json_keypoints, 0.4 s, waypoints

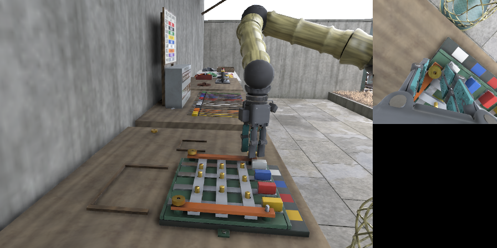R 594 -114 74, 0 -1 -100, -10 99 -1, 38. Base. Camera 907 664 373, -13 -96 -26, -99 13 1
{"arm": {"points": [594.1, -112.8, 194.3, 597.4, -143.0, 74.6, 591.4, -84.9, 74.0]}, "base": [0.0, 0.0, 0.000]}

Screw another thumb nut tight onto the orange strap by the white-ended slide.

{"arm": {"points": [593.7, -113.4, 194.7, 617.1, -131.8, 74.8, 570.8, -96.2, 74.5]}, "base": [0.1, 0.0, 0.000]}
